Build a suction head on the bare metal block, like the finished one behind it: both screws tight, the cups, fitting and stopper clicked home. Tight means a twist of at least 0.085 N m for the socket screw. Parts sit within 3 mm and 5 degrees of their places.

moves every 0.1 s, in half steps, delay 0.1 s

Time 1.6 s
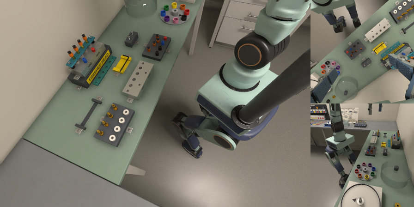C564 R483558385500600500427500431138e562502349

hold
R500496500
R500482500e500482500
R500466500e500464500
R500452500e500456500
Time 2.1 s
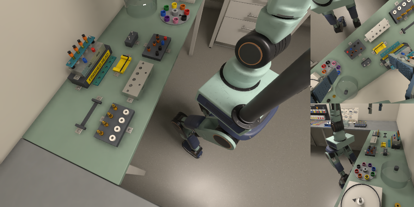C564 R483555385500600500427500431138e562501349

R500450500e499458502
R500454500e499458502
R500458500e500458500
R500460500e500458500
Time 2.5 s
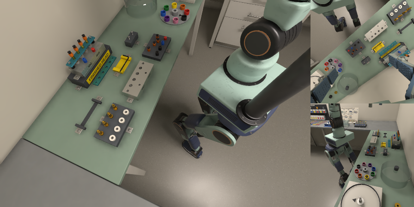C564 R483544385500600500427500431138e562491350

R500464500e501458498
R500474500e501462498
hold
hold
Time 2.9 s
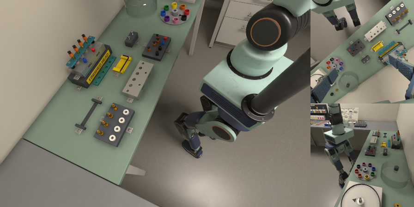C564 R483537385500600500427500431138e562483349

hold
hold
hold
R486526506500486500460
R471556512500470500460
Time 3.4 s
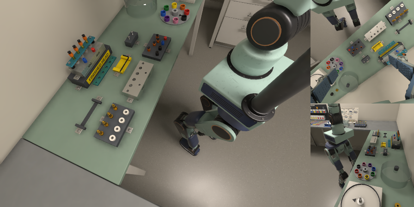C564 R483538385500600500427500431138e562482349

R460580509500458500460
R456588502500452500460
R458590488502448501460
R462586474501446502460
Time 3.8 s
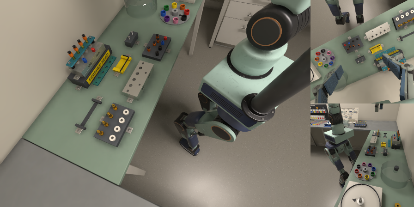C564 R476553387501600499450500414106e557484355

R469582457501446502460
R476576445499448502460
R482572432499448502468
R486568421499448502500
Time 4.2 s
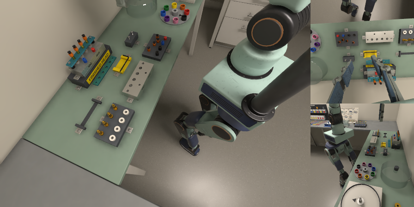C564 R469571378500600500488500401048e552485357

R488562411500450500500
R492558408500452500500
R495556405499452502500
R495556405499450502500
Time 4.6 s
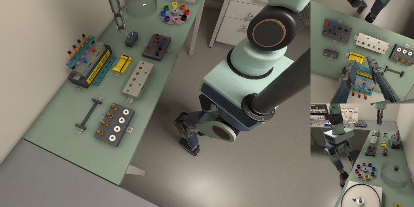C564 R466586360501600500526500403031e549486357

R495556405500452500500
R492558406500452500500
R492556406499452502500
R494556407498452501500
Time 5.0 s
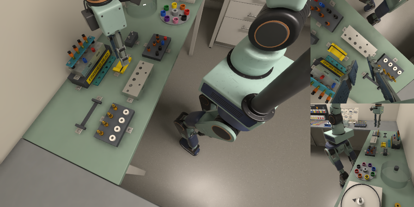C564 R465598339500600501559500419031e541488357

R495558405498452499500e439530503
R493562408500454500500e434534497
R493570417499458502500
R496578430498464501500
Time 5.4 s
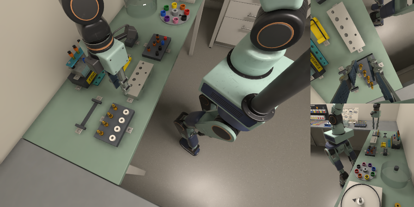C564 R464611319501600501584500446031e528495356

R498576458498478501500
R497562480499490502500
R500534494
R501510498
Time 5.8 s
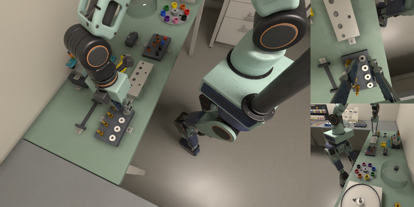C564 R463627309500600500593500462031e516503353

R501500502500500500500
hold
R500500500
hold
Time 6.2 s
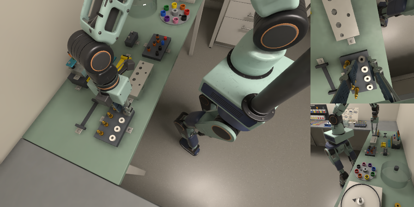C564 R463628308500600500593500463031e515503353

hold
R499512502
R501522504
R501526504
R499518502
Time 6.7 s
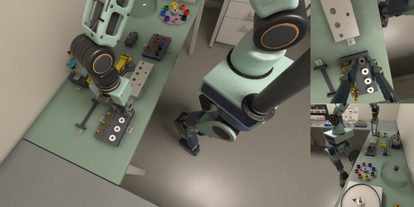C564 R463631309500600500593500462031e514504353

R500510500
hold
hold
R500500500500500500469
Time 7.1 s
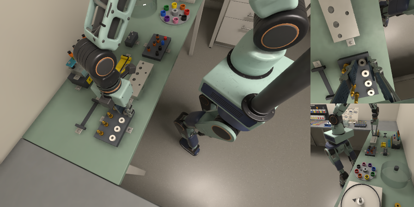C564 R463633309500600500593500462031e513505353

hold
hold
hold
hold
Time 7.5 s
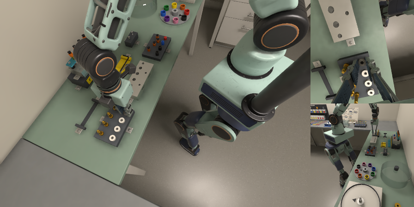C564 R463633309500600500593500462021e513505353

hold
hold
hold
R500480500
R501460504
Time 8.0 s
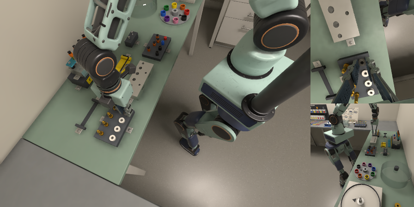C564 R463633309500600500593500462021e513505353

R506454523
R510464543
R516480567
R518494587
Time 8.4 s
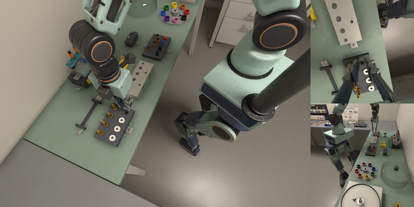C564 R464625314500600500593501462021e519500356

R520500595
R520500595
R522500596
R522502596
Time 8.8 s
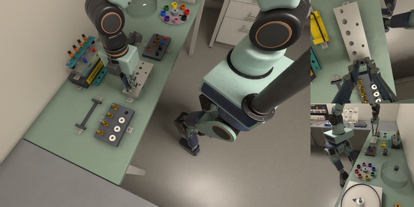C564 R469624333500600500593500462021e528496364

R522502594
R521500592
R516500573e526500531
R511502553
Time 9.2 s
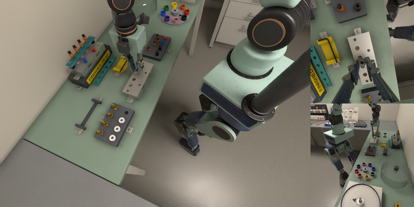C564 R473624353500600499593500462021e536495371

R506502529
hold
hold
hold
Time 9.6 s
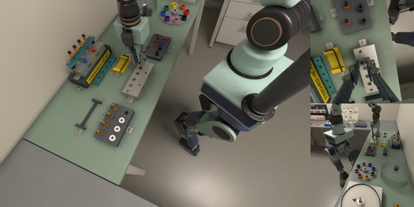C564 R475625361500600500593500462021e538495374

hold
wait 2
R500506500
R501514498
R501524498
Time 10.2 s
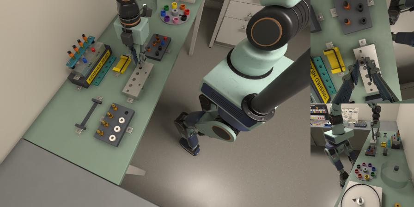C564 R475625361500600500593500462021e538495374

R500530500
R500522500
hold
hold
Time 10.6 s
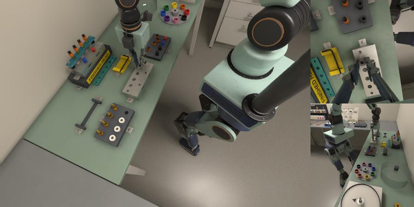C564 R475628360500600500593501462021e535496375

R500528500
R500540500
R500536500
hold
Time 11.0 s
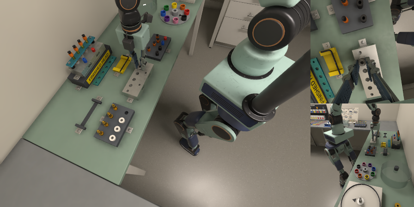C564 R475630360499600501593501463021e534497375

hold
R502514501
R502502501498500499510
R502500501
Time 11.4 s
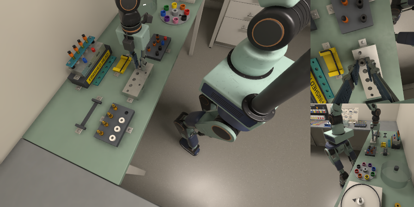C564 R475630360500600500593501463021e534497375

R500498500
hold
R500496500
R499482496
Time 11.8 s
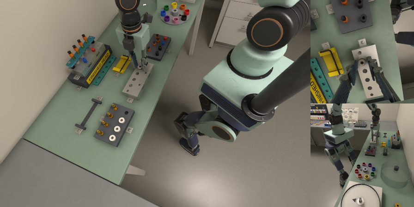C564 R475630360500600500593500463031e535497376

R496470484
R488472455
R481484423
R476494405
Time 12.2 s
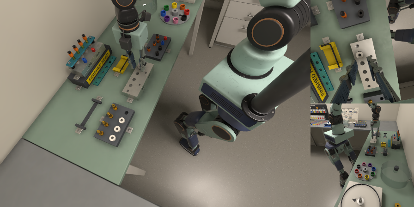C564 R473625354500600500593500463031e536495373

R473500398
R474500397
R474500397
R474500397
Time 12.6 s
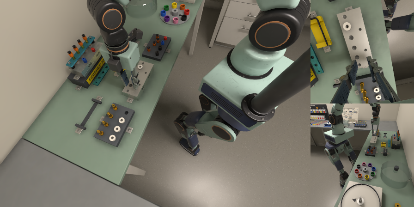C564 R468624332500600500593500462031e528497365

R475500395
R474502397
R476506403
R482516426
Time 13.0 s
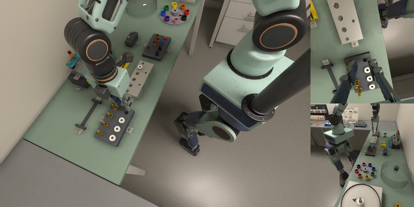C564 R462625309500600500593500463031e518501355

R488524455
R494520479
hold
hold
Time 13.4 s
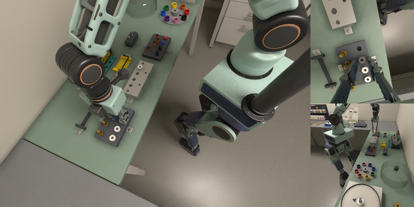C564 R460629300500600500593500463031e511506349

hold
hold
R501512502
R501522502
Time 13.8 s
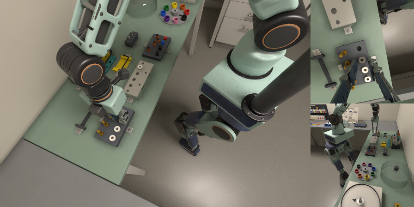C564 R460629301500600500593500463031e511506349

R499524502
R498518499
R500510500
hold
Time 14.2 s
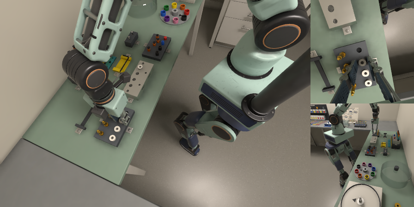C564 R460633301500600500593500463031e509508348

hold
R500500500500500500469
hold
hold
hold
